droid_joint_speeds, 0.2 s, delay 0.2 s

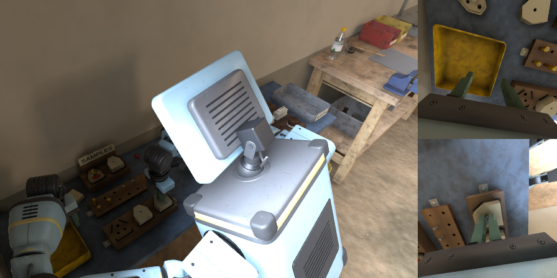R joints 119 6 -91 100 90 -89 -166, 407 54 72, 0 1 -100, -99 16 0, 8. L joints 128 56 -100 94 -84 88 -153, 536 348 98, -1 0 -100, -18 -98 0, 62. Torso joints 390. Base. Camera -72 498 973, 40 -61 -68, -79 -61 7

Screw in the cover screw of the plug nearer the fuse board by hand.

[0.01, 0.00, -0.01, 0.00, 0.00, 0.00, 2.04, 1.00, 0.00, 0.00, 0.00, 0.00, 0.00, 0.00, 0.00, 0.43, -0.001, 0.000, 0.000, 0.00]
